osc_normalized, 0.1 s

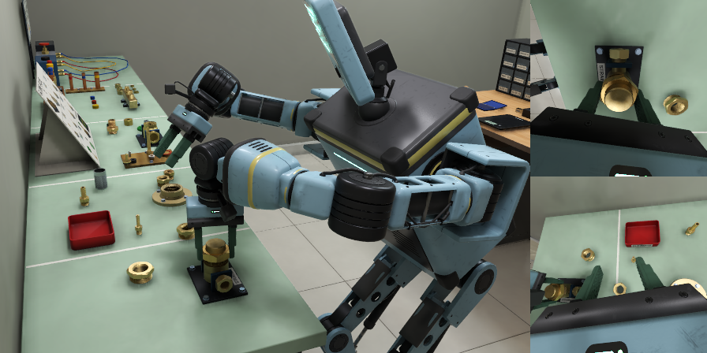R 568 -206 205, 67 7 -74, 9 -100 -1, 59. L 545 32 74, 0 1 -100, 95 -32 0, 54. Base. Camera 898 895 655, -43 -81 -40, -88 47 2

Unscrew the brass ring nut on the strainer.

[0.000, 0.000, 0.000, 0.000, 0.000, 0.000, -0.08, 0.000, 0.000, 0.000, 0.000, 0.000, 0.009, -0.20, 0.000, 0.000, 0.000]
